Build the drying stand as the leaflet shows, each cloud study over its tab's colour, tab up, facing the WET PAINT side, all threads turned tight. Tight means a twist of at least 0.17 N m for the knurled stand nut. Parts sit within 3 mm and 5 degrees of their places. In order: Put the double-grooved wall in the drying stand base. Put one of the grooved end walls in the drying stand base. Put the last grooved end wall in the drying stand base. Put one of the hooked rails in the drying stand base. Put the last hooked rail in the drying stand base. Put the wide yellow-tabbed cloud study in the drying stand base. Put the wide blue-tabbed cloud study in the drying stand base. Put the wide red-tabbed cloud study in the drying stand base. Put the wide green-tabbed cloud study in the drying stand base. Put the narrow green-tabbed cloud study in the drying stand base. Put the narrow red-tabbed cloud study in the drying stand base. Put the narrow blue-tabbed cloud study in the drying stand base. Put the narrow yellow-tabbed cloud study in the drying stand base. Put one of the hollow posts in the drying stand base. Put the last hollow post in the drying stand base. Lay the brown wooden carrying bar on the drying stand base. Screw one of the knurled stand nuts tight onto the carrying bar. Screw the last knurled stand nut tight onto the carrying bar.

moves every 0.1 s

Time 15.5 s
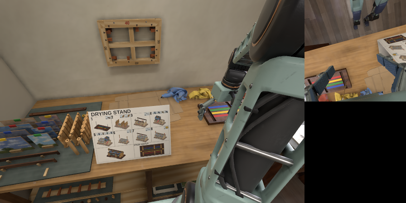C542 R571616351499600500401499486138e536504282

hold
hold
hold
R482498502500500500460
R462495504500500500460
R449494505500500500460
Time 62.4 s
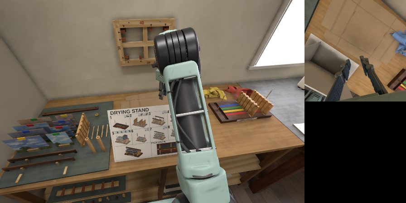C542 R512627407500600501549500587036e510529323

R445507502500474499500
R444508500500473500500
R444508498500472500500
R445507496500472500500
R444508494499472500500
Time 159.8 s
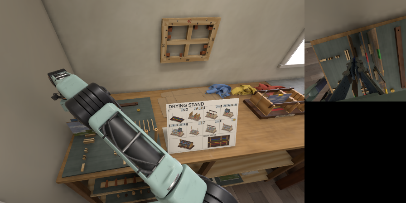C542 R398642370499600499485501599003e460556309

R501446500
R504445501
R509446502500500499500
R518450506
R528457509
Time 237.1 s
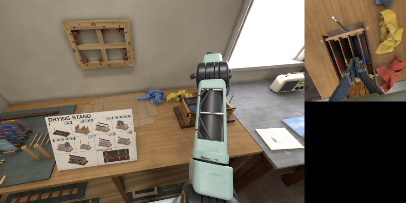C542 R579645419500600501486499599003e546555340

R501492500
R501481500
R501471500
R500470499
R500471500
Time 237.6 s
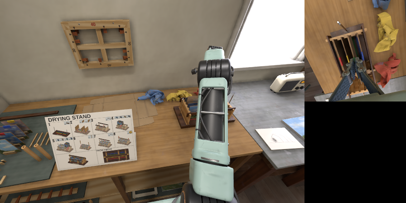C542 R579635419500600500486500599003e546551339

R500472500
R500471500
R500471499
R500472500
R500476500
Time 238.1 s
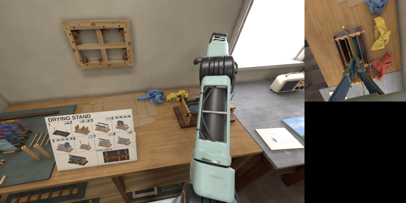C542 R579619419500600500486500599003e547549337

R500486500
hold
hold
hold
R496503500500500497500
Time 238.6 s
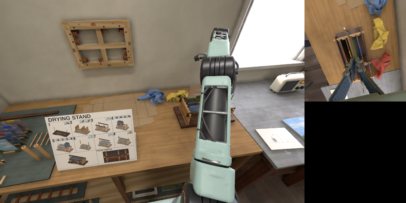C542 R579616419500600500486500599003e547549337

R494505499500500494500
R494503499500500495500
hold
hold
hold
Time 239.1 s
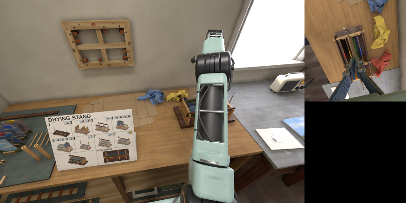C542 R577617419506600500486501599003e542546336

R500504500501500500500
R500508500
R500509500
R499507500
R497504500
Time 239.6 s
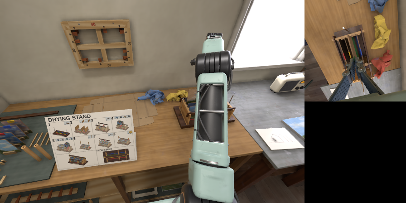C542 R577621419506600501486500599003e542545336

R495503499
R497504499
R499507500500500501500
R502508501500500502500
R504510501499500503500
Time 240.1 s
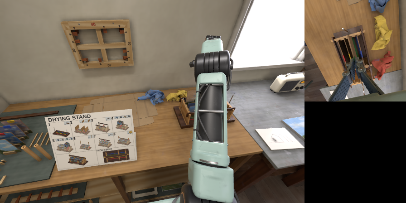C542 R576624419505600501486500599003e542546336

R506514501499500504500
R506520501500500504500
R504527500500500503500
R501532500
R500532500
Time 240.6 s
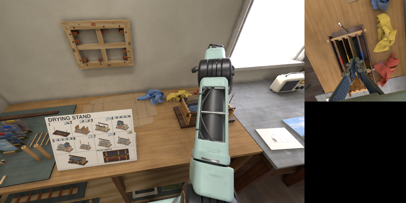C542 R579636419500600500486500599003e546552339

R499528500
R500520500
R500512500
R500506500
hold
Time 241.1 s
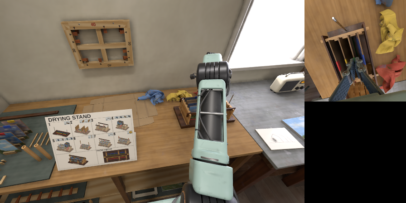C542 R579645419500600501486499599003e546555340

hold
R500503500500500500514
hold
R500502500
hold
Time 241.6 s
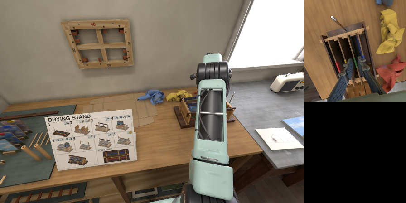C542 R579646419500600500486500599020e546555340

R499489500
R499472500
R492459498
R481456495
R466464492
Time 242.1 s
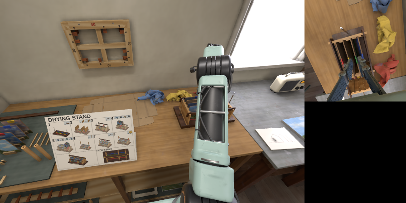C542 R575631418500600501486499599020e543547337

R454479490
R448494488
R446503488
R446509488
R446513488
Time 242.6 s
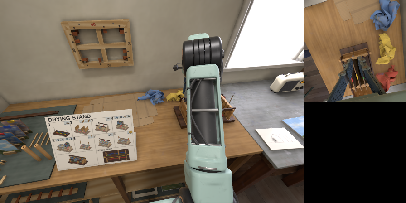C542 R547628412500600501486499599020e527534329

R447514489499499500500
R447515489
R447515489
R447515488
R450514488
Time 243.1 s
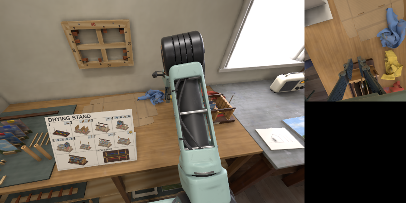C542 R519636406500600500485500599020e514531326

R455513490
R469509494
R487504497
hold
hold
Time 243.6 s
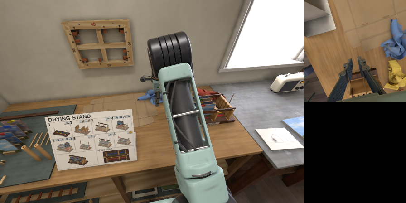C542 R505640403501600500485500599020e508531324

hold
R499500500
B500502500
B500505500
B500508500
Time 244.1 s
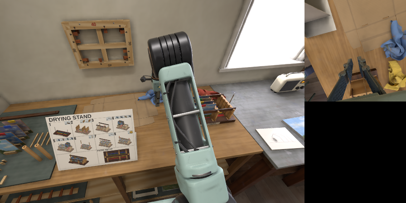C542 R505639403500600500485500599020e508531324

B500512500
B500516500
B500519500
B500521500
B500524500
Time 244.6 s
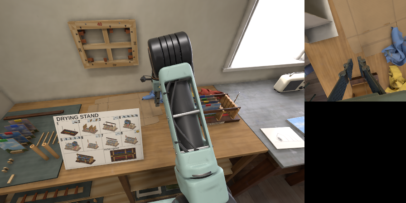C542 R505639403500600500485500599020e509531324

B500527500
B500529500
B500532500
B500534500
B500535500
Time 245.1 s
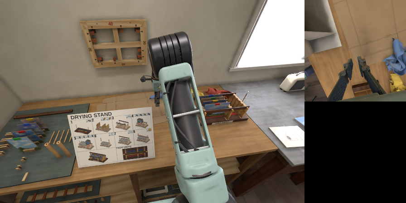C542 R505639403500600500485500599020e510531324

B500536500
B500537500
B500539500
B500539500
B500539500
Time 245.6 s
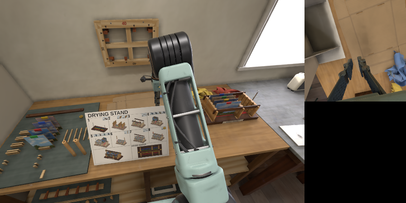C542 R505639403500600500485500599020e508531324

B500539500
B500539500
B500538501
B500537501
B500536500
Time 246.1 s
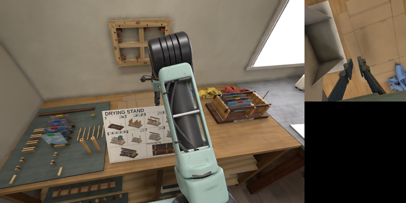C542 R505639403500600500485500599020e510531324

B500534500
B500532500
B500530500
B500527500
B500525500
